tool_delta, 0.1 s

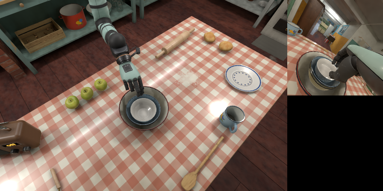R -26 587 386, 18 89 -41, 36 -45 -82, 23, tips 15 28 124, 22 66 125, 5 65 125, -11 40 66, -27 38 59. Base. Camera 717, 0 85 53, 100 0 0

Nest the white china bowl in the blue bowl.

R499495468483499500506t500496500i500504500m500504500r500500500l500500500
